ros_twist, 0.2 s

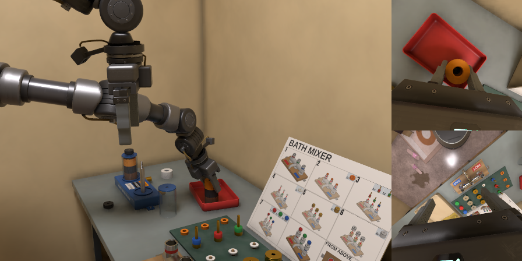R 525 -50 427, 0 0 -100, 0 100 0, 110. L 710 502 64, 35 29 -89, 64 -77 0, 44. Base. Camera 630 -770 623, 2 96 -27, 100 -3 -2

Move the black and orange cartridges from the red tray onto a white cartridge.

right_twist: {linear: {x: 0.000, y: 0.000, z: 0.000}, angular: {x: 0.00, y: 0.00, z: 0.00}}
right_gripper: {position: 0.110}
left_twist: {linear: {x: -0.001, y: 0.000, z: 0.038}, angular: {x: 0.00, y: 0.00, z: 0.00}}
left_gripper: {position: 0.039}
cmd_vel: {linear: {x: 0.000, y: 0.000}, angular: {z: 0.00}}
